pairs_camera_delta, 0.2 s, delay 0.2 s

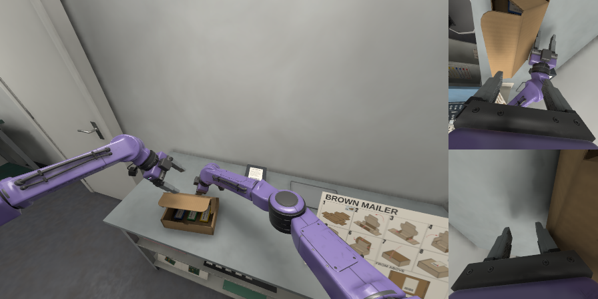R -138 214 807, -38 53 75, -9 79 -61, 50. L -178 116 578, 53 57 62, 8 -77 64, 82. Base. Camera 714, 0 -80 -60

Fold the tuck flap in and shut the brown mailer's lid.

R: position x=-1 y=+0 z=+0 | L: position x=+4 y=-1 z=+1 rotation rx=+1.7 ry=-0.6 rz=+0.7 | base forward=+0 left=+0 turn_left=+0.0
